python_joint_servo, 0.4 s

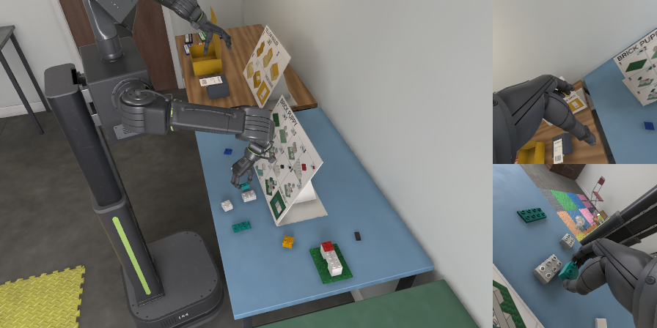R joints 80 26 -129 86 115 -70 -137, 366 -165 48, 1 0 -100, -100 -8 -1, 26, tips 12 19 104, 20 59 105, 6 57 105, -8 34 53, -18 33 48. L joints 145 57 -126 134 82 -68 75, 435 189 431, 0 0 -100, -100 0 0, 81, tips 13 10 103, 18 -89 104, 3 -90 105, -11 -90 102, -24 -88 86. Torso joints 816. Base. Camera 30 -1092 1020, 27 70 -66, 91 -40 -6
right.servo_j([1.399, 0.459, -2.248, 1.504, 2.013, -1.218, -2.390])
right.gripper.move(0.026)
right.move_thumb(0.012, 0.019, 0.104)
right.move_index(0.020, 0.059, 0.105)
right.move_middle(0.006, 0.057, 0.105)
right.move_ring(-0.008, 0.034, 0.053)
right.move_little(-0.018, 0.033, 0.048)
left.servo_j([2.527, 0.993, -2.194, 2.337, 1.440, -1.195, 1.317])
left.gripper.move(0.081)
left.move_thumb(0.013, 0.010, 0.103)
left.move_index(0.018, -0.089, 0.104)
left.move_middle(0.003, -0.090, 0.105)
left.move_ring(-0.011, -0.090, 0.102)
left.move_little(-0.024, -0.088, 0.086)
torso.move(0.816)
base.move(0.000, 0.000, 0.000)

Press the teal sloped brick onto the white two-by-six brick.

right.servo_j([1.383, 0.905, -2.181, 1.645, 2.121, -1.029, -2.112])
right.gripper.move(0.011)
right.move_thumb(0.016, 0.047, 0.094)
right.move_index(0.018, 0.044, 0.101)
right.move_middle(0.005, 0.042, 0.099)
right.move_ring(-0.008, 0.034, 0.051)
right.move_little(-0.017, 0.033, 0.045)
left.servo_j([2.526, 0.993, -2.195, 2.338, 1.438, -1.195, 1.318])
